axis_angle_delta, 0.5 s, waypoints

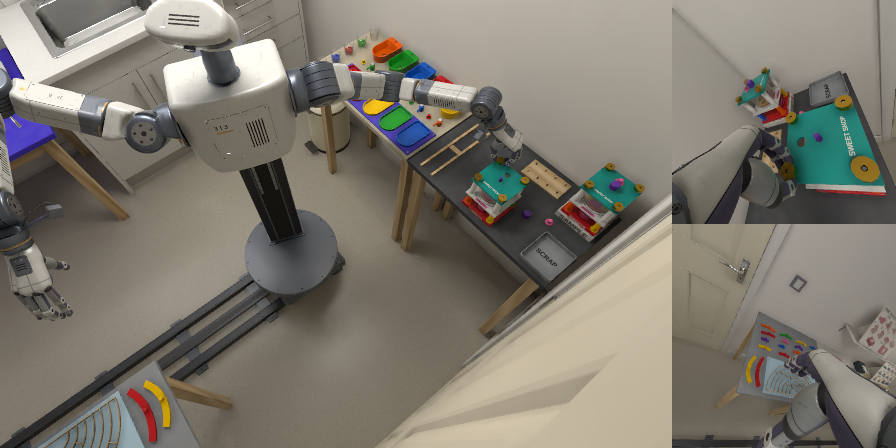R 390 -487 405, 0 0 -100, 100 0 0, 96, tips 15 -12 123, 21 106 124, 4 106 125, -13 107 122, -28 104 102. L 262 750 165, -1 0 -100, -69 -73 0, 18, tips 15 -29 124, 24 -63 126, 6 -61 125, -10 -40 61, -21 -40 56. Base. Camera 891 60 1276, -46 9 -88, 30 95 -6

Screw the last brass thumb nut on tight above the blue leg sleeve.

right position: 0.0 0.0 0.0; rotation: -0.84 0.54 0.00 0.1
left position: 0.3 0.2 -0.1; rotation: 0.00 0.00 -1.00 56.3; gripper: 0.2; thumb: 0.0 -1.2 -0.3; index: -0.1 0.8 -0.2; middle: 0.0 0.3 -0.1; ring: -0.1 -0.1 -0.4; little: 0.0 0.0 -0.3
base: 0.0 0.0 0.0
